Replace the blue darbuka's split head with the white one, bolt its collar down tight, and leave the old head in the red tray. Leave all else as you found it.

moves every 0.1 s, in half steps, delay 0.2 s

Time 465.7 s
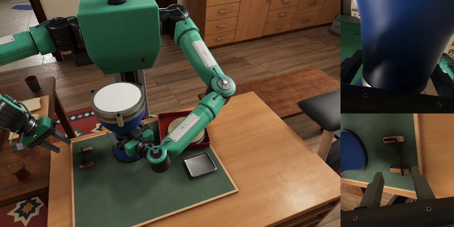C542 R395663387546588512417548472044e293606436 L446656407431500572428500431104e540640437

L498502502500500500460
L496502500498498500460
L496502500500500500490
L496502500500500500490
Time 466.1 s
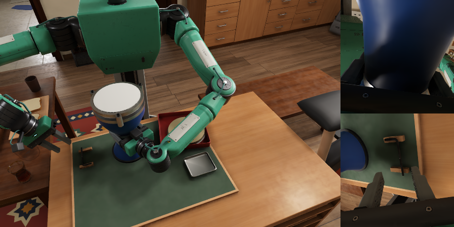C542 R395663387546588512417548472044e293606436 L446656407431500572428500431083e540640437

L496502500500500500490
hold
L496502500500498500500
L494502498500492500500
L494502496500484500500
L492502494500474500500
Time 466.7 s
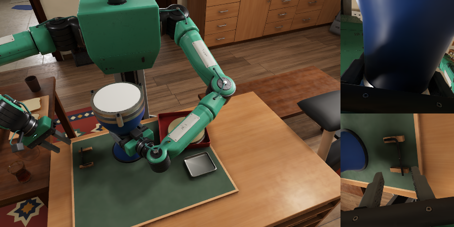C542 R395663387546588512417548472044e293606436 L446656407431500572428500431083e540640437

L490502494500466500500
L490504492500462500500
L492504490500458498500e568508550
L496504490500458498500e566506552
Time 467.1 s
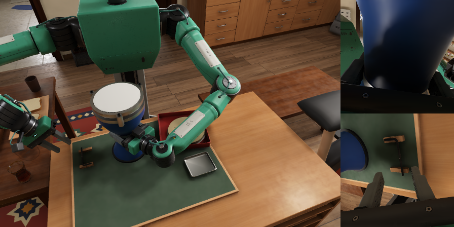C542 R395663387546588512417548472044e293606436 L445656406420499560440500420082e546641440

L498504490500460498500e562508554
L498504492500460500500e556512556
L498504494500460500500
L498504494500460498500
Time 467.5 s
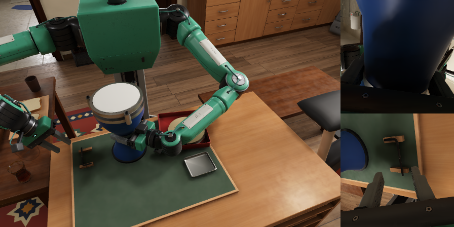C542 R395663387546588512417548472044e293606436 L444656404406500535465500406082e556643449

L496506492502462498500
L496506492500462500500
L498506492500460500500
L500504490502460500500
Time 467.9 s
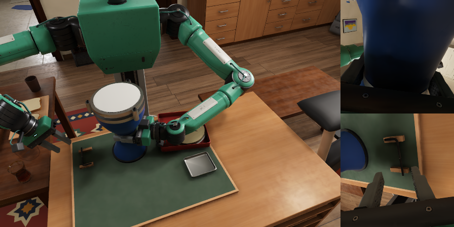C542 R395663387546588512417548472044e293606436 L443656402400500508492500400082e564645457

L500504490500460500500
L502504492500462498500
L502504494502466498500
L500504496502472500500
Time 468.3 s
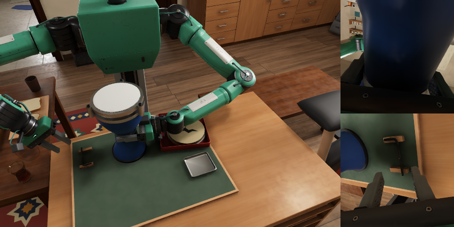C542 R395663387546588512417548472044e293606436 L443656400402499480520499402082e568649465

L500504498500480500500
L498504500500488500500
hold
hold
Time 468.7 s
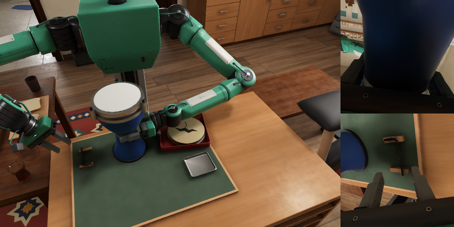C542 R395663387546588512417548472044e293606435 L444656399407500464536500407082e570650469

L498504498500490500500
L498504496500482500500
L500504496502478500500
L502504496502478500500
hold
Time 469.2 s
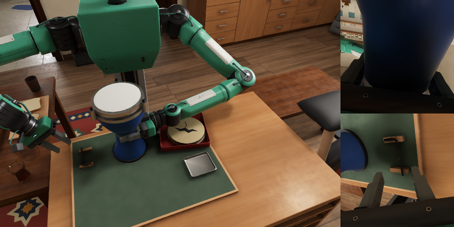C542 R395663387546588512417548472044e293606436 L444656399408500461539500408083e570651470

L500504500502494500500
hold
hold
L500504502500496500525
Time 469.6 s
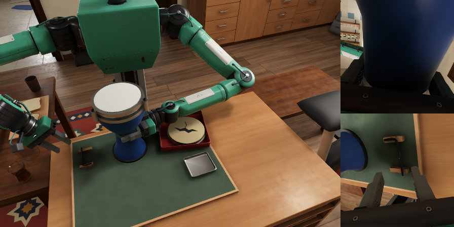C542 R395663387546588512417548472044e293606436 L444656398412500453547500412083e570652471

hold
hold
hold
hold
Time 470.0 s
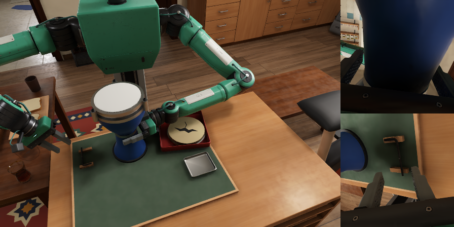C542 R395663387546588512417548472044e293606435 L445657398412500452548500412108e570653471

hold
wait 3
L504500504
L514498510
L529498519
